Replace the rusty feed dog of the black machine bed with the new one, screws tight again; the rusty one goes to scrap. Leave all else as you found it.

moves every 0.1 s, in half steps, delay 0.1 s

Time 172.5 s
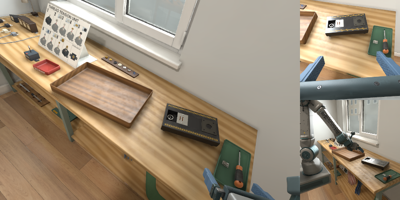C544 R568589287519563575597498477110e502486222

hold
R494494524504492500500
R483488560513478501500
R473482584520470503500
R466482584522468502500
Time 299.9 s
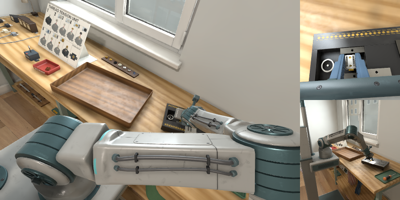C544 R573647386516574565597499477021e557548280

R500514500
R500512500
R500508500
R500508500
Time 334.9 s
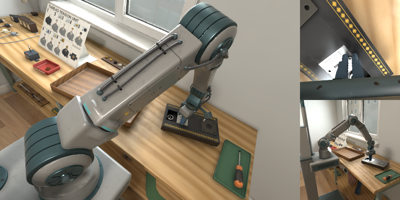C544 R572650377500600501421501438007e534525333

R498500501500612500500
R498500501500612500500
R498500501501610502500
R498500501501610502500
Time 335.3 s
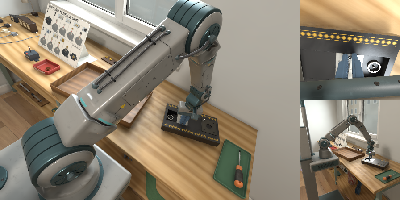C544 R572650377501600501400501504007e528524340

R500500500500610500500
R500500500500612500500
R500500500500612500500
R500500500501610502500
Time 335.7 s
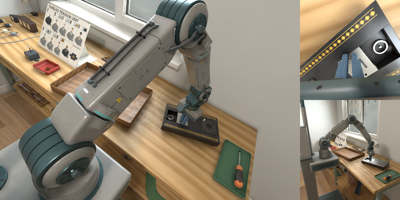C544 R572651377501600501441499580007e523525346

R500500500501610502500
R500500500500610500500
R500500500498612501500
R500500500498612501500
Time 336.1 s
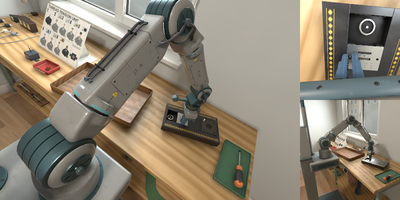C544 R572651377500600501506499600007e518527353

R500500500500610500500e468518538
R500500500500610500500
R500500500500610500500
R500500500500612500500
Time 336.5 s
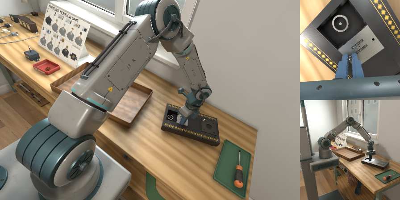C544 R572651377500600501582499558007e512530360

R500500500500612500500
R500500500498610501500
R500500500498610501500
R500500500500612500500
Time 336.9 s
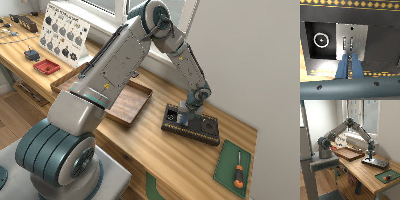C544 R572651377500600501600500492007e506535366

R500500500500612500500
R500500500500610500500
R500500500500610500500
R500500500500604500500
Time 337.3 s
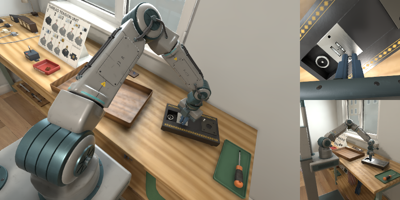C544 R572651377500600502556501417007e502539371

R500500500498568501500e483522517
hold
hold
R498500501500500500500
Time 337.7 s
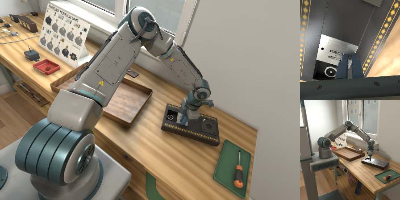C544 R572651377500600501519501402007e499543374

hold
R498500501500500500510
R500500500500500500509
hold
hold
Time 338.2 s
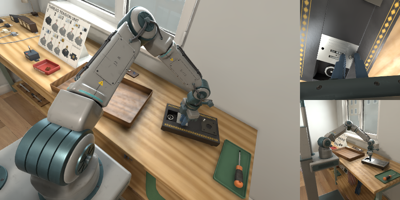C544 R572651377500600501519501402017e499544374

R499500498500492500500
R500500500500456500500
R500500500500416500500
R500500500500392500500
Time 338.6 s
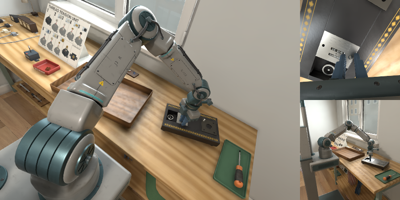C544 R572651377500600501530501405016e499543374

R499500498500388500500
R500498500502388499500e519476477
R500498500502390499500
R500500500500390500500
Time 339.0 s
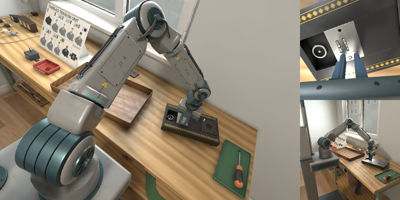C544 R572651377500600501593500463016e504537369

R500500500500388500500
R500500500500388500500
R500498500500390500500
R500500500500390500500
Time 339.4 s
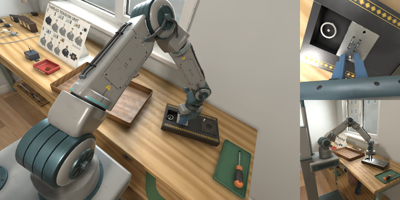C544 R572651377500600501595500531016e509532364

R500500500500388500500
R500500500500388500500
R500498500500390500500
R502498499500390500500
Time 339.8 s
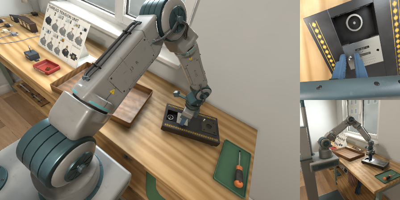C544 R572651377500600501544499590016e514529357

R499500498500390500500
R500500500500388500500
R500500500500388500500
R500500500500390500500
